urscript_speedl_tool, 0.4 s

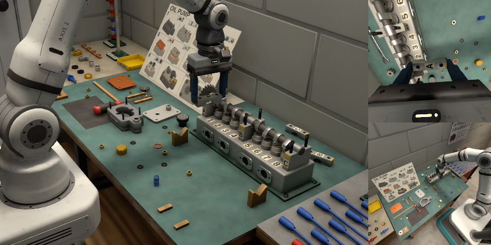R 74 531 1117, 0 100 -1, -90 0 -44, 76. Base. Camera 709, 1 48 88, 100 -1 0

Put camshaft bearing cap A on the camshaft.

speedl(in_tool([-0.174, -0.151, -0.047, 0.00, 0.00, -0.31]), a=5)
rq_move(101)
set_base([0.000, 0.000, 0.000])
